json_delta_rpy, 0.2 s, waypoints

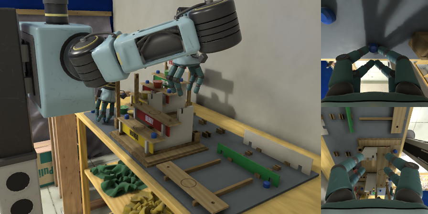R 404 -149 240, 0 0 -100, -100 1 0, 46, tips 19 -31 131, 19 31 131, -19 31 131, -19 -31 131. L 275 256 30, -26 0 -97, -1 -100 0, 16, tips 19 14 131, 19 -18 131, -19 -6 131, -19 7 131. Base. Camera -164 -862 477, 53 79 -31, 84 -55 3

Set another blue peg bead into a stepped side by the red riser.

{"right": {"position": {"x": -0.5, "y": 0.1, "z": -0.2}, "rotation": {"roll": -0.4, "pitch": -0.5, "yaw": 0.0}, "grip": 0.42, "thumb": {"thumb_x": 0.0, "thumb_y": 0.1, "thumb_z": 0.0}, "index": {"index_x": 0.0, "index_y": 0.9, "index_z": 0.0}, "middle": {"middle_x": 0.0, "middle_y": 0.1, "middle_z": -0.1}, "ring": {"ring_x": 0.0, "ring_y": -0.1, "ring_z": -0.1}}, "left": {"position": {"x": -0.2, "y": -0.6, "z": 4.7}, "grip": 0.00, "thumb": {"thumb_x": 0.0, "thumb_y": -9.1, "thumb_z": -3.8}, "index": {"index_x": 0.0, "index_y": 14.2, "index_z": -5.7}, "middle": {"middle_x": 0.0, "middle_y": 15.2, "middle_z": -7.6}, "ring": {"ring_x": 0.0, "ring_y": -14.7, "ring_z": -7.6}}, "base": {"forward": -0.3, "left": -0.7, "turn_left": 0.0}}
